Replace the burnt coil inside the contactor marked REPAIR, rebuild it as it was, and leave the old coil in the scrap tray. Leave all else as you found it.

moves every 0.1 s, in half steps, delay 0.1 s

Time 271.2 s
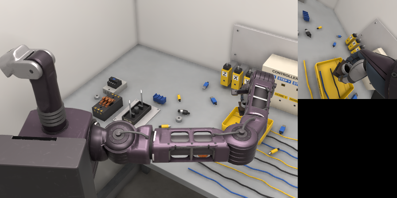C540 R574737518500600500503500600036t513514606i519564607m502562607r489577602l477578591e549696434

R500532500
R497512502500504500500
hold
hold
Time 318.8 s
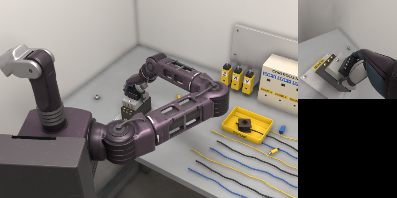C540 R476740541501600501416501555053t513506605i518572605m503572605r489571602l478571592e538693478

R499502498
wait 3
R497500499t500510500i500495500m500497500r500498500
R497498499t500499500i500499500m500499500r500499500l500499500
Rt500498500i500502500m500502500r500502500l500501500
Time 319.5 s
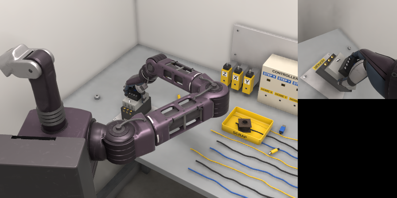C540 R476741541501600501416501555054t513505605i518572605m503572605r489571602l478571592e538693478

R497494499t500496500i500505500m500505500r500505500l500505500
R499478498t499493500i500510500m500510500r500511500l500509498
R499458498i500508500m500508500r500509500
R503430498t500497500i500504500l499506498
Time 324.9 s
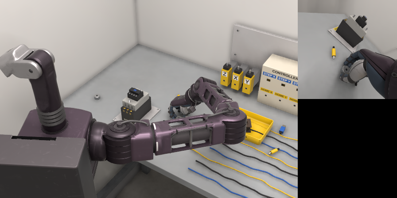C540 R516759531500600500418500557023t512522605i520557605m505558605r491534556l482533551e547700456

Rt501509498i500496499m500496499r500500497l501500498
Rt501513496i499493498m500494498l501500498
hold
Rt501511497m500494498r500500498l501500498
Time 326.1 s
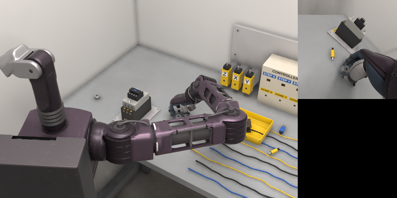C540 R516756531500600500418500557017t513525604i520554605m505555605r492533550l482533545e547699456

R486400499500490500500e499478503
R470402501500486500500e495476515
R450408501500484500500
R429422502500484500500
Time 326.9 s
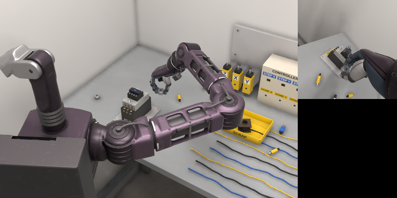C540 R495724532500600500409500542017t513525604i520554605m505555605r492534548l482534544e543690467

R393494499498484501500
R403508500500486500500
R426528499500486500500
R453542499501490502500
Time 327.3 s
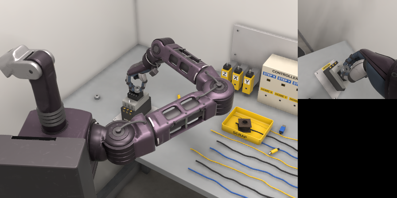C540 R477723532501600500405501533017t513525604i520554605m505555605r492534548l482534544e539688475

R479538500501494502500
R493526500
hold
hold
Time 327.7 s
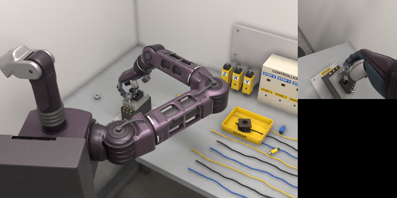C540 R471731533500600500404500528017t513525604i520554605m505555605r492534548l482534544e537691479

R499500498
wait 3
R497500499
R497504499
R499508498
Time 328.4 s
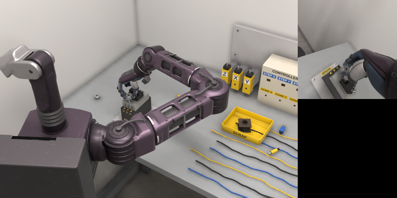C540 R471731532500600500404500528017t513525604i520554605m505555605r492534548l482534544e537691479

R499508498
R499508498
R497508499
R496510498
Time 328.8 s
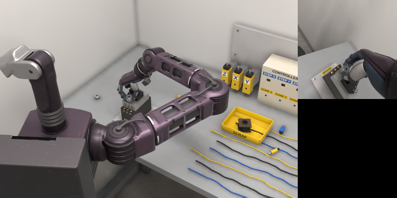C540 R471733532500600500404500528017t513525604i520554605m505555605r492534548l482534544e537692479

R496510498
R497506499500506500500
R499502498500518500500
R498500497500530500500
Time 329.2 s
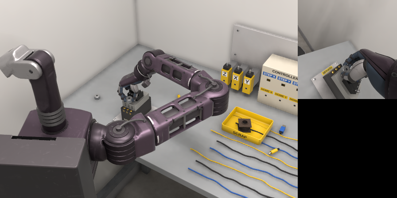C540 R471735533500600500405500530017t513525604i520554605m505555605r492534548l482534544e537692479

R496498498500536500500
R497498499500536500500e508486486
R497498499500536500500
R496498498502530499500
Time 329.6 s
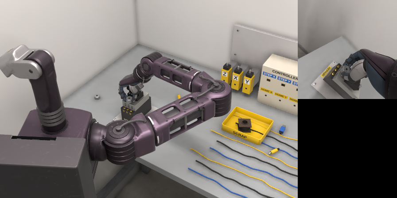C540 R471735532500600500416500554017t512525604i520554605m505555605r492534548l482534544e539690476

hold
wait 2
R499498498500500500500
hold
Rt501506499i500497499m500497499r500501500
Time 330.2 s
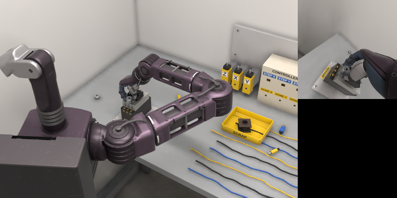C540 R471735532500600500420500560017t512525604i520554605m505555605r492534548l482534544e539690475

Rt500501500i500499500m500499500r500500499
Rt500498500i500502500m500502500r500499500
Rt500496500i500504500m500504500r500499500
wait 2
R497500499i500502500m500500499r500500503l500499502
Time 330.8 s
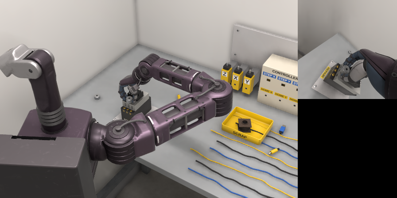C540 R471735532500600500420500560025t511521604i520558605m505560605r492534548l482534544e540690475

Rt501499500m500499500r500499503l500499504
R497500499499498498500r500501504
R497500499500494500500m500500501r500500504
R491498508500488500500r500500502l500500501
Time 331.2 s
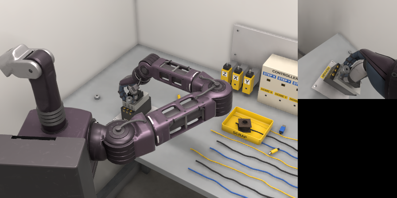C540 R471735532500600500420500559026t512520604i520559605m505559605r492533552l482533547e539690475

R480500525500480500500r500500502l500500501
R465500520500478500500r500500502l500500501
R450500485l501500502
R467500450t500510499
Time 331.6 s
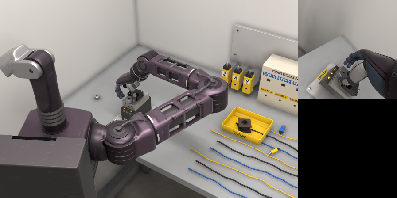C540 R466735534500600500413500549040t510506605i520559605m505559606r492533555l482533549e536690481

R516500435t503517499
R559498459500500500500l500500501
R567498508t500502500e523500459
R529500550t500498501
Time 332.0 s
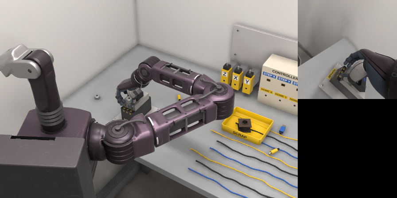C540 R472735526499600500412500548025t513522604i520559605m507561606r492533555l482533550e541691472

R476500571
R446504554t500498500m496491498
R434502497
R458498448t501506499m500499499
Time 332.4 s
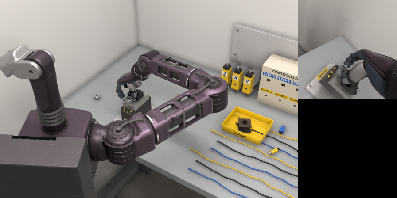C540 R468735536500600499413500549037t510510605i520559605m505559605r492533555l482533550e537690479

R512498429t506515499
R556498456t504512499m500501500
R565500509t501503500
R530502552t500499500e492496514
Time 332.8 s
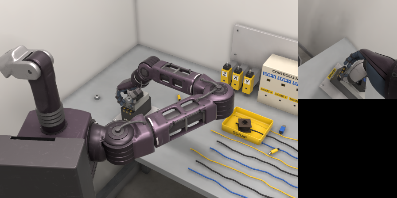C540 R472735526499600500412500548027t513521604i520559605m507562606r492533555l482533550e541691472

R476502571
R444504551m496490498
R433502492
R460498447m500499500
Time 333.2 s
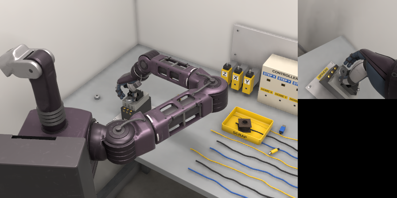C540 R467735535500600500413500549040t508506604i520559605m505559605r492533555l482533550e536689480

R513498430t505515500
R556498456t503511500
R567498508t500503500
R530500552
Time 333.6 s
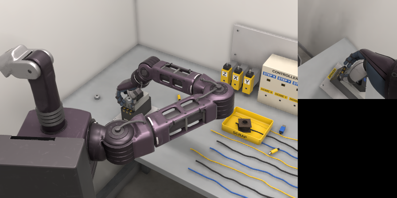C540 R472735526499600500412500548026t513521604i520559605m507561606r492533555l482533550e541691471

R476502571t500498500e467492556
R445504557t500499500m496492498e462486561
R432502498m498495499e474486538
R458498448m499499500e503490494
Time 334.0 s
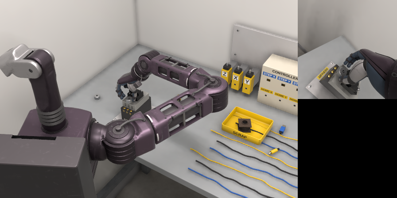C540 R467735535500600499413500549040t508506605i520559605m506559605r492533555l482533550e536689480

R513498430t505515499
R556498456t503512499m500501500
R565498509t501503500
R529500550t500499500
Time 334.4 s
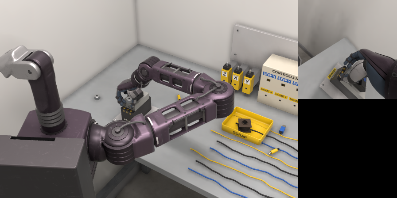C540 R472735526499600500412500548027t513521604i520559605m506562606r492533555l482533550e541690471

R476502571
R444504551t500499500m497489498
R433502495m499495499
R458498448m500499500
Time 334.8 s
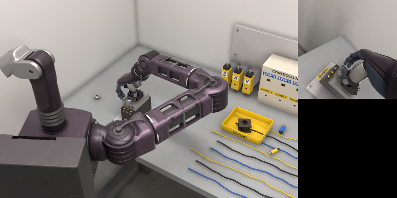C540 R467735535500600500413500549039t508507604i520559605m505558605r492533555l482533550e536689480

R512498429t505515500e534498446
R557498455t503512499e541502430
R567500508t501503500
R535500545t500499500
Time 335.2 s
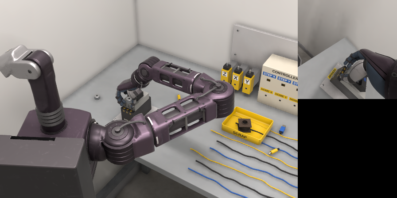C540 R471735526500600500413500549025t513521604i520559605m505559605r492533555l482533550e541689473

R492500546
R475504537
R481504515m497491498
Rm499497499
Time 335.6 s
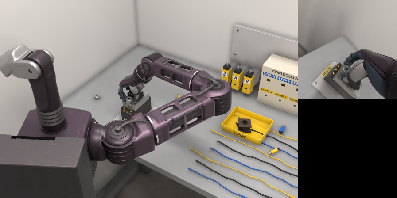C540 R471735533500600500412500548028t513519604i520559605m505560605r492533555l482533550e539689476

Rm500499500
Rm500501500
hold
Rm500501500
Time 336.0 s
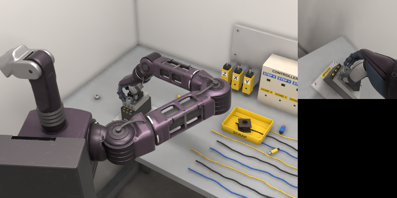C540 R470735532500600500413500549027t513519604i520559605m505559605r492533555l482533550e539689476

R492500507
R482500524
R465500520
R453500486
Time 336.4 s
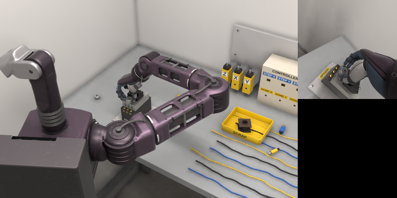C540 R468735535500600500413500549037t513510605i520559605m505559605r492533555l482533550e536689480

R467500450t500511499
R518498434t502518499e536496442
R561498458t501510499
R567500508t500502500
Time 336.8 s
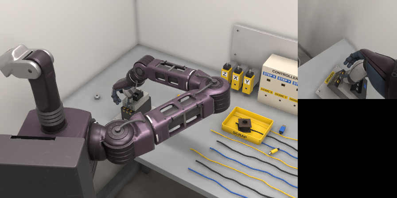C540 R469735526500600500413500549025t513522604i520559605m505559605r492533555l482533550e541689473

R529502550t500498500
R476502571
R446504554m496491498
R434502497m499495499
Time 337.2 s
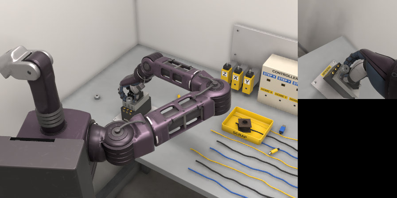C540 R470735534500600500412500548029t512519604i520559605m505561605r492533555l482533550e539689476

R458496448m500499500
R513498430t506515500
R556498456t504512500e542504429
R565500509t501503500
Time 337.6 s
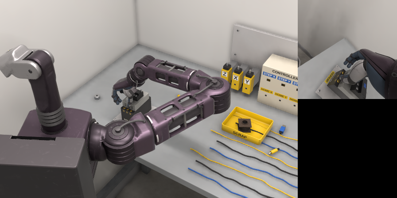C540 R468735527500600500413500549027t512519604i520559605m505559605r492533555l482533550e539689477

R530500552t500499500
R476500571
R445504553m496490498
R434502494
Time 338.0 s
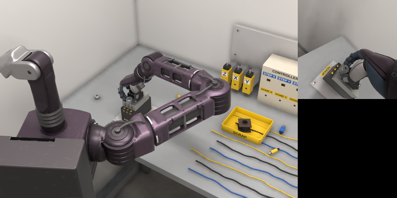C540 R470735535500600500412500548029t513518605i520559605m506561605r492533555l482533550e539689476

R460498447m500499500
R512498429t505515499m500501500e534500446
R556498456t503512499e542502429
R565500509t501503500
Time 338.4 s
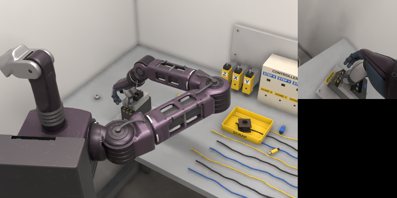C540 R467735526500600500413500549027t513519604i520559605m505559605r492533555l482533550e538688477

R530502552t500499500
R476502571
R445504553m497489498
R433502495m499495499
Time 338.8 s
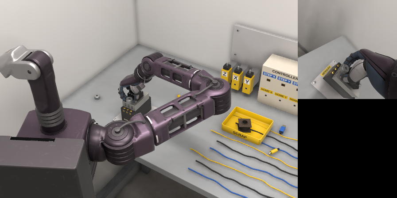C540 R469736535500600499413500548033t512514605i520559605m505560605r492533555l482533550e537688479

R458498448m500499500
R512498429t505515500
R556498456t503512500e542504429
R567498508t501503500
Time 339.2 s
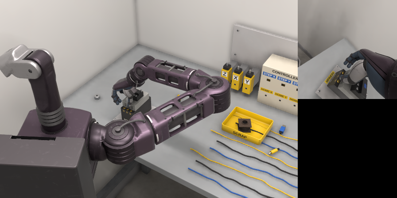C540 R467735527500600500413500549028t512519604i520559605m505559605r492533555l482533550e538688477

R530500552
R476500571t500498500
R445504553m496490498
R433502495
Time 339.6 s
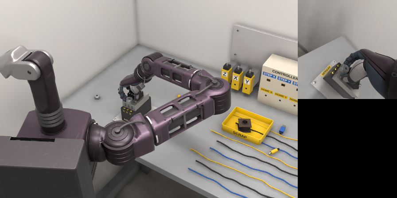C540 R470735534500600500412500548029t513519605i520559605m506561605r492533555l482533550e539688476

R458498448m500499500
R513498430t505515500e534498446
R556498456t503512499m500501500
R565500509t501503500
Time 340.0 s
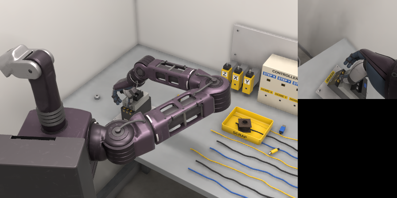C540 R468736526500600500413500549028t512519605i520559605m505559605r492533555l482533550e538687477

R530500552
R476502571
R445504553t500499500m496490498
R433502495
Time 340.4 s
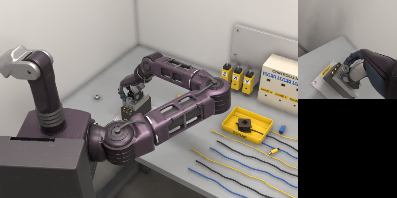C540 R470736534500600500412500548029t513519605i520559605m506561605r492533555l482533550e539688476

R452496456m500499500e498484501
R492498454t505515499
R522498474t503513499
R525502488t501503500
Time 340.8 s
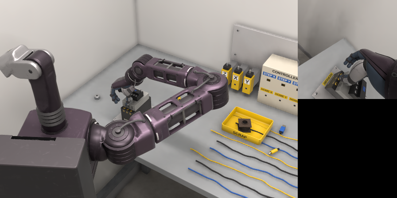C540 R465735529500600500413500549027t513519604i520559605m505559605r492533555l482533550e537686479

Rt500499500
hold
hold
R497498499
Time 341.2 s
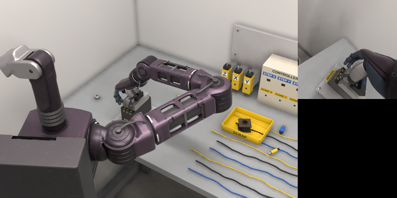C540 R467736528500600500413500549027t513520604i520559605m505559605r492533555l482533550e539687476

R501498497
R512498484
R526500473
R537500500
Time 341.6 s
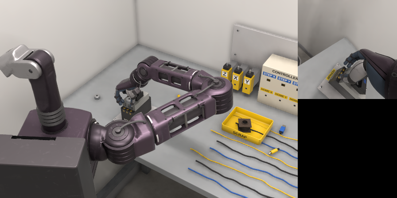C540 R470736526500600500413500549027t513519604i520559605m505559605r492533555l482533550e541687472

R535500540
R496500565
R460500574
R439506531m496492498
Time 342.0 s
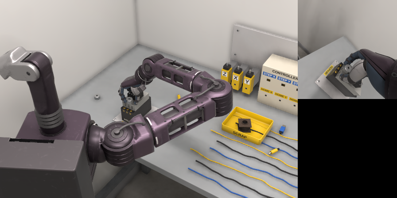C540 R470736534500600500412500548029t513519604i520559605m506561606r492533555l482533550e537688478

R440500468m499498500e487484517
R484496433t502511500e520490467
R538496434t506517500
R566500483t502507500
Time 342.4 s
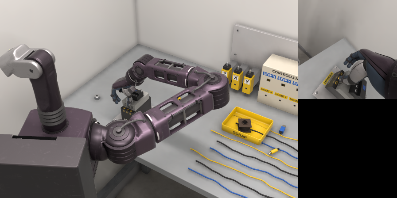C540 R466736528500600500413500549029t512517605i520559605m505559605r492533555l482533550e537686479

R555500535t500501500
R499500563
R458502571t500498500m497494498
R436504525m498490497
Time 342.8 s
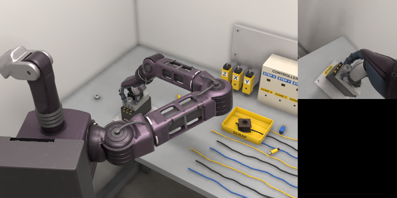C540 R472735533500600500412500548028t513520605i521560605m506563606r492533555l482533550e540688474

R438500469m500498499e487482517
R484498433t503510499
R537496432t507517499m500501501
R565498481t502507499
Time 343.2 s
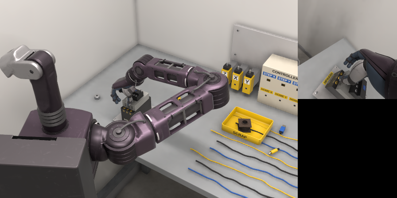C540 R466736528500600500413500549029t512517605i520559605m505558605r492533555l482533550e537686479

R555500535t500501500
R500500564
R457502573
R437506527m497491498e468480548
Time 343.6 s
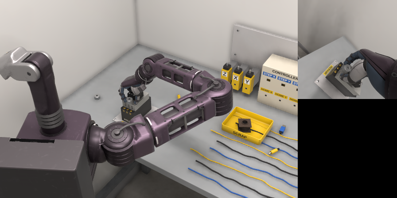C540 R470736535500600500412500548029t513519604i520559605m506561606r492533555l482533550e537687478

R440500468m499498499e487482517
R484496433t503511500e520492467
R537496432t508517500m500501500
R565498481t503507499
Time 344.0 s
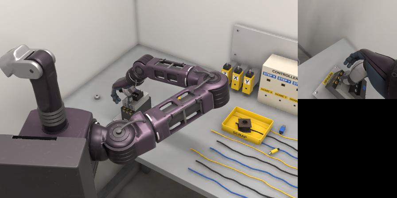C540 R466736528500600500413500549029t512517605i520559605m505559605r492533555l482533550e537685479

R554500534t500501500
R499502563
R457502573m496497500
R438506533m495492499
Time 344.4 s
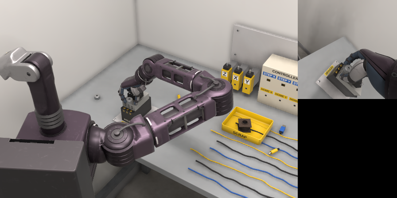C540 R471735532500600500412500548029t513520605i520559605m507563606r492533555l482533550e540687474

R440500472m499497500
R485496435t501512499m500500499e520490467
R538496434t506517499m501501500
R565498481t502506499
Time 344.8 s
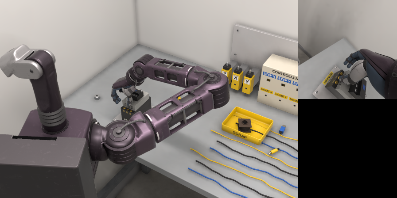C540 R468735526500600500413500549027t512519605i520559605m505559605r492533555l482533550e539685474

R552500535t501501500
R500502564t500498500
R456502572m496494499
R436504525m496490498
